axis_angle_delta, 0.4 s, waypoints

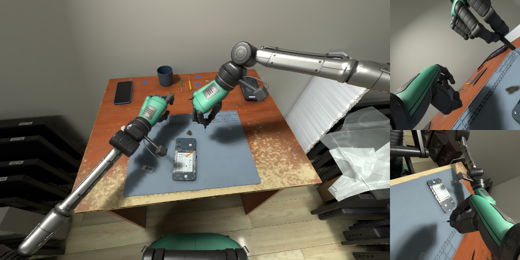R 488 -37 854, 11 -3 -99, -41 91 -7, 0, tips 13 38 125, 21 48 122, 4 54 123, -9 33 67, -19 34 62. L 583 94 824, 73 -26 -63, -52 38 -76, 10, tips 17 -29 107, 18 -65 108, 6 -43 74, -10 -40 66, -21 -40 60. Base. Head 0 44. Camera 148 0 1258, 60 0 -80, 0 -100 0

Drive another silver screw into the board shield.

right position: -1.8 2.4 0.0; rotation: 0.01 -0.01 1.00 45.8; gripper: 0.0; thumb: -0.2 0.8 -0.3; index: 0.0 -0.1 0.0; middle: 0.1 -0.5 -0.2; ring: 0.0 0.0 0.0; little: 0.1 0.0 0.0
left position: 0.0 0.0 0.0; gripper: 1.0; thumb: 0.0 0.0 0.0; index: 0.0 0.1 0.0; middle: 0.0 0.0 0.0; ring: 0.0 0.0 -0.1; little: 0.0 0.0 0.0
base: 0.0 0.0 0.0
head: 0.1 0.0
